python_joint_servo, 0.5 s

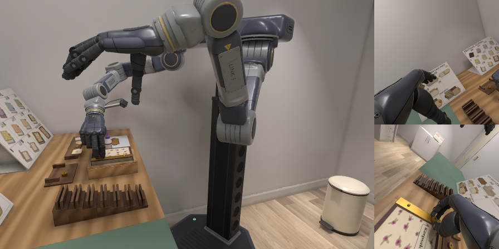R joints 53 76 -106 91 97 -35 -32, 502 -120 81, 6 9 -99, 49 86 11, 7, tips 10 36 123, 25 57 125, 6 59 126, -10 41 57, -21 41 52. L joints 19 56 -2 83 57 -93 -22, 599 177 338, 20 -45 -87, -73 52 -44, 96, tips 15 12 123, 21 -106 124, 4 -106 125, -13 -107 122, -28 -104 102. Torso joints 594. Base. Camera 781 568 371, -69 -67 -25, -70 71 2
right.servo_j([0.919, 1.334, -1.848, 1.590, 1.697, -0.609, -0.551])
right.gripper.move(0.007)
right.move_thumb(0.010, 0.036, 0.123)
right.move_index(0.025, 0.057, 0.125)
right.move_middle(0.006, 0.059, 0.126)
right.move_ring(-0.010, 0.041, 0.057)
right.move_little(-0.021, 0.041, 0.052)
left.servo_j([0.338, 0.971, -0.035, 1.445, 0.999, -1.630, -0.392])
left.gripper.move(0.096)
left.move_thumb(0.015, 0.012, 0.123)
left.move_index(0.021, -0.106, 0.124)
left.move_middle(0.004, -0.106, 0.125)
left.move_ring(-0.013, -0.107, 0.122)
left.move_little(-0.028, -0.104, 0.102)
torso.move(0.594)
base.move(0.000, 0.000, 0.000)

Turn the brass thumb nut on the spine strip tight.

right.servo_j([0.924, 1.349, -1.914, 1.761, 0.961, -0.570, 0.442])
right.gripper.move(0.000)
right.move_thumb(0.022, 0.057, 0.115)
right.move_index(0.022, 0.046, 0.121)
right.move_middle(0.005, 0.045, 0.119)
right.move_ring(-0.010, 0.044, 0.056)
right.move_little(-0.021, 0.042, 0.051)
left.servo_j([0.338, 0.971, -0.035, 1.444, 0.999, -1.629, -0.393])
